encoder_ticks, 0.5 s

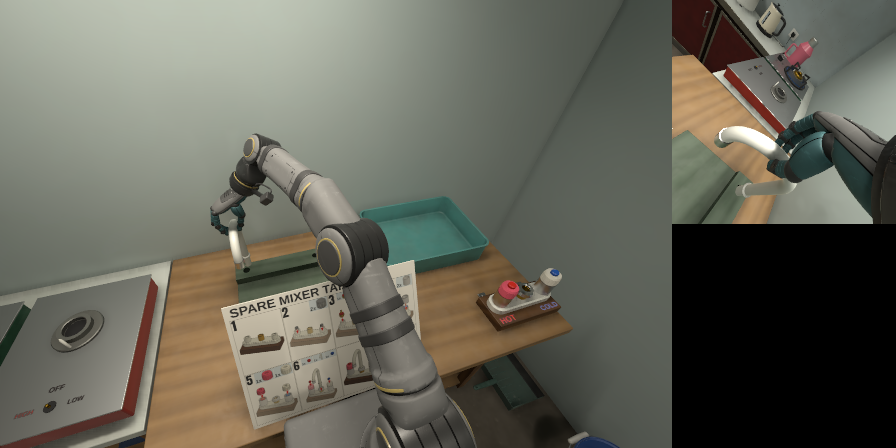R joints -4 50 22 44 19 75 -76, 574 227 280, 3 0 -100, 3 100 0, 15, tips 13 26 104, 21 53 105, 6 54 105. Torso joints 583. Base. Camera 20 135 761, 70 -22 -68, -30 -95 0
2006,2620,2299,2550,2259,2897,1186,15,13,26,104,21,53,105,6,54,105,583,0,0,2048

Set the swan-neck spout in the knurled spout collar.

2125,2495,2274,2633,2322,2999,1111,1,15,45,96,19,43,101,5,43,100,583,0,0,2048
